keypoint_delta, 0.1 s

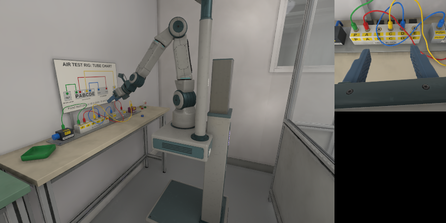R -347 170 948, -77 57 29, 34 -1 94, 60. Base. Camera 376, 0 25 97, 100 1 0

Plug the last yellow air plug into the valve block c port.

R500498500502502500502502500 B500500500
